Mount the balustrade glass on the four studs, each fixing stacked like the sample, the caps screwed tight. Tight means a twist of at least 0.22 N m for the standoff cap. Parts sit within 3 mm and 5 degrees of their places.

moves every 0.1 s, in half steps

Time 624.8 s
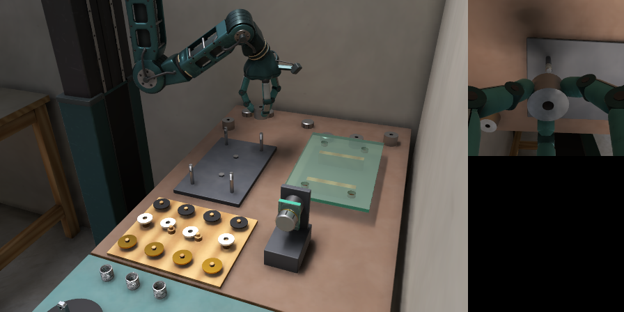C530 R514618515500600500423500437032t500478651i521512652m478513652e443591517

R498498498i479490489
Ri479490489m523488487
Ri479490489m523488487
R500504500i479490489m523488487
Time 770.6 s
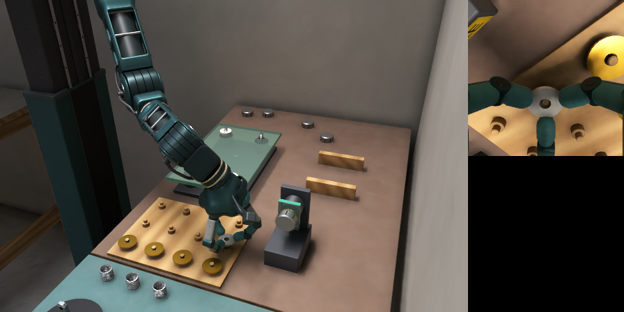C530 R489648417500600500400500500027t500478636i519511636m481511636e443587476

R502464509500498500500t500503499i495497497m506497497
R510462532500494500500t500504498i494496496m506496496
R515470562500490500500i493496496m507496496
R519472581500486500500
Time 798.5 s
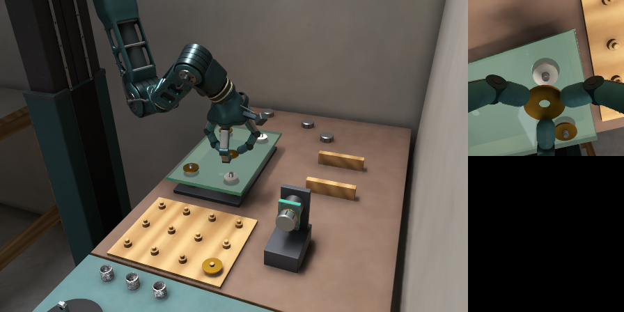C530 R492625464500600499406500467033t500474636i521512636m479512636e439602502

hold
R500540498500500502500
R501576496501500504500
R500560498501500504500
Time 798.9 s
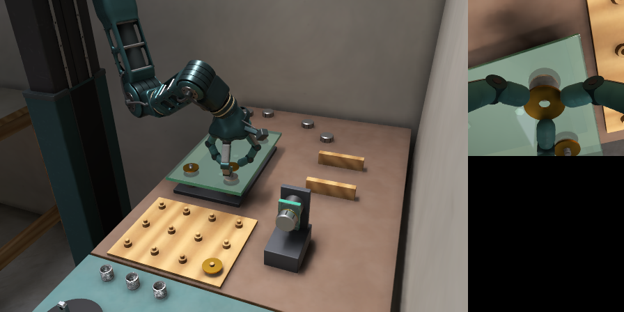C530 R492635464497600500406498467033t500474636i521512636m479512636e438603504

R500526500
R500512500498500500500
R500510502
R500510502
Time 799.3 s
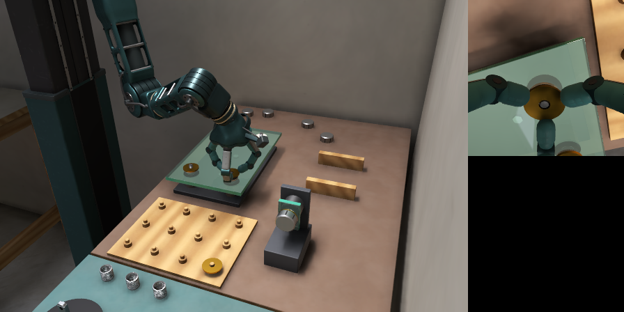C530 R492638464497600499406497467033t500474636i521512636m479512636e437603506

R500510500
R500510500
R500508500
R500504500
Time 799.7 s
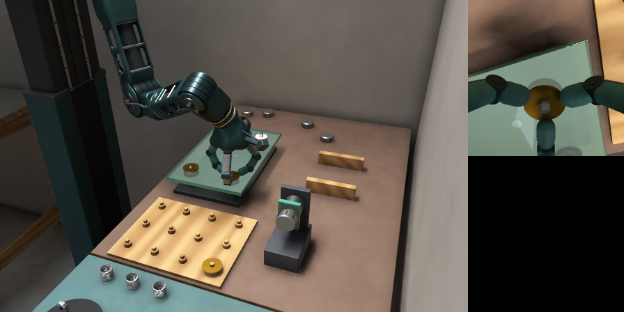C530 R492640464497600499406497467033t500474636i521512636m479512636e436603506

hold
hold
R500502500500502500500t500502499i497498498m504497498
R500502500500504500500t500500501i499500500m501500500
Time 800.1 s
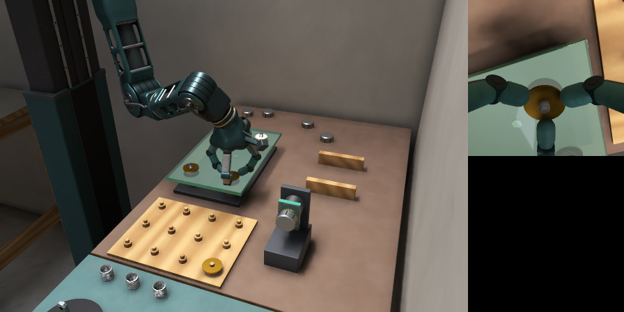C530 R492640464498600499405497468033t500474636i521512636m479512636e436603506

R500502500500506500500t500499500i501500500m499500500
R500500500500506500500t500498500i502501500m498501500
R500486500t500497500i503502500m497502500
R499472496500502500500t500496500i504502500m496502500
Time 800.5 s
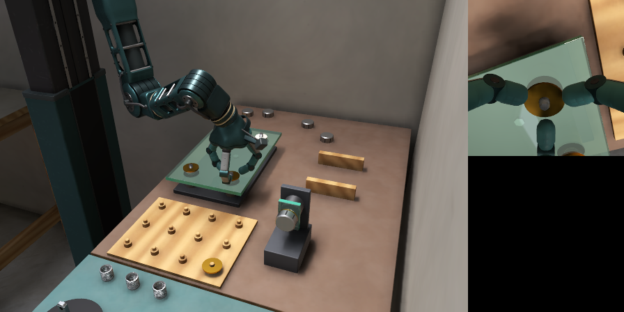C530 R492638464498600499404497471037t500472636i523513636m477514636e436604507

R496470479500506500500t500493504i508505504m493504504
R494476456500510500500
R491486431500516500500m495503503
R488498412500520500500
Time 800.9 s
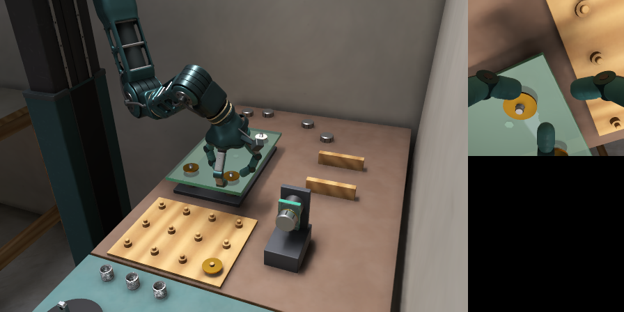C530 R490634452498600500402498481052t500466640i530517640m470517640e439601500

R485506404500520498500
R484508401500518498500
R484508403498518500500
R485510404498518500500
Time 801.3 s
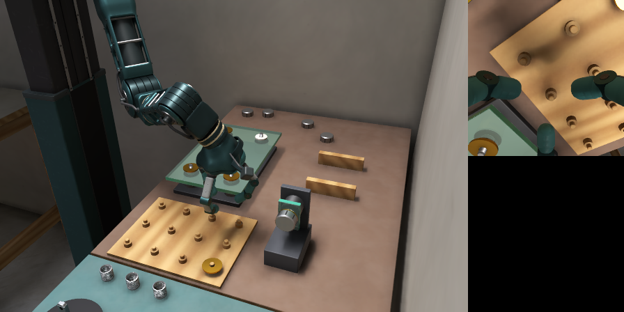C530 R486636431498600501400498495053t500466640i530517640m470518640e440595488

R485512406498516498500
R485514408498514498500
R487516416498512500500
R490514425498510500500
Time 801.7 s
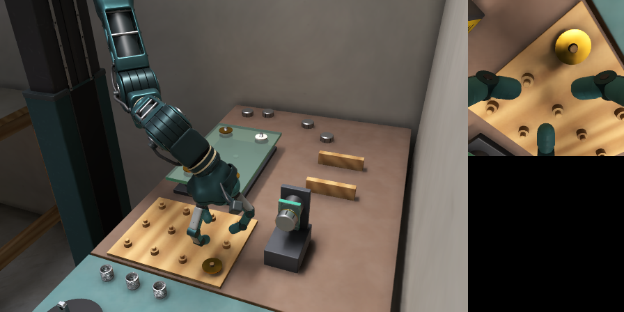C530 R483639411499600501400499505053t500466640i530517640m470518640e441586474

R491514437498508498500
R493514452498506498500
R494514466498504500500
R498512479
